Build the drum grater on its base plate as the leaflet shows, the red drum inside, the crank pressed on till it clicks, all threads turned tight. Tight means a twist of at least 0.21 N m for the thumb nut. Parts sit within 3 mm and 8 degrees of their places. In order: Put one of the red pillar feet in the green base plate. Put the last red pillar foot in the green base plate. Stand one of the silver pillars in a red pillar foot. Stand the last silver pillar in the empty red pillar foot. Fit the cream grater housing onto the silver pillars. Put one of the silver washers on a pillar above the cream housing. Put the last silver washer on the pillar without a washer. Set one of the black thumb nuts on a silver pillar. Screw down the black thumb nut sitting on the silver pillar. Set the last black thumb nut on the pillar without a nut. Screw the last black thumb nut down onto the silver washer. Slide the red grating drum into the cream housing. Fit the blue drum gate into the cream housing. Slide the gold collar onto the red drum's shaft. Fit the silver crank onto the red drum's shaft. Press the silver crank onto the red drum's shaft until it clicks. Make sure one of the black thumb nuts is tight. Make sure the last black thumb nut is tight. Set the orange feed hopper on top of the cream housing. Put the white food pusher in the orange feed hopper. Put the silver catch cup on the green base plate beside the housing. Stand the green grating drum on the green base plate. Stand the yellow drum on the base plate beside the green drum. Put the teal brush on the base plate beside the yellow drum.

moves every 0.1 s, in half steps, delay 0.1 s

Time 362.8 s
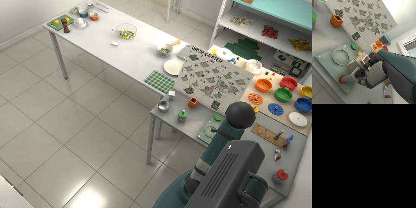C552 R616791426508600495548500588011t512527624i515564625m507543568e577661367

R503498498507518509500t509533487i506469486m500500497
R502500499506516508500t510532488i506470487m500500497
R502500499506514508500t510532487i504470486
R502500499506514508500m500501498
R502500499505514506500t511531488i505471487
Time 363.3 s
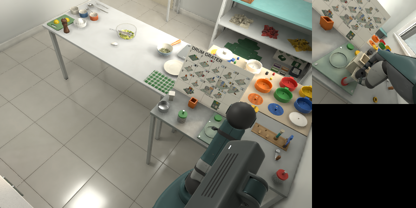C552 R617791426500600501560500580011t510528624i515564625m507543564e577661367

R502500499505512506500
R502500499505512506500
R502500499505512506500t513532487m500501500
R502500499505514506500t514533487i503470486
R502500499505514506500
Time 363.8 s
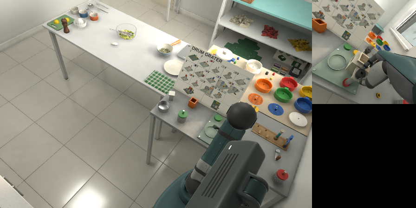C552 R617791426494600505568500573011t509528623i518564625m507545563e577661367

R502500499507512505500t515533486i503469485
R502500499507512505500
R502500499508514507500t517533486i504470486
R502500499508514507500
R502500499507512505500t519532487
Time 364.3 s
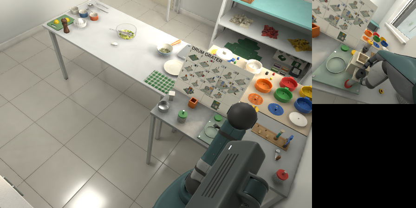C552 R617791426490599512576500565010t507529623i517564625m507545563e578661367

R503500498507512505500t520532487i504471487
R503500498507512505500
R502500499507510505500t522531487i504473488
R502500499505510503500t522530488
R502500499505510503500
